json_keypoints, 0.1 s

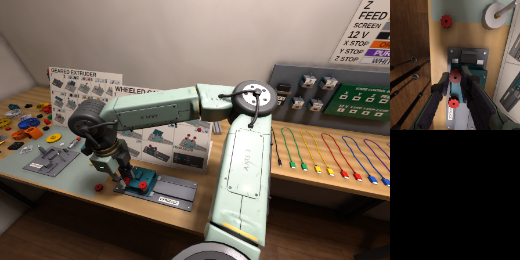R 447 314 74, -1 0 -100, 100 5 -1, 22. Base. Camera 238 21 524, 73 18 -65, 24 -97 0
{"arm": {"points": [447.8, 314.1, 193.7, 426.0, 313.4, 73.8, 468.0, 315.3, 73.6]}, "base": [0.0, 0.0, 0.000]}

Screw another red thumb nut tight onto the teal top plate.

{"arm": {"points": [448.9, 313.9, 193.7, 419.6, 311.4, 73.8, 476.9, 315.8, 73.5]}, "base": [0.0, 0.1, 0.000]}
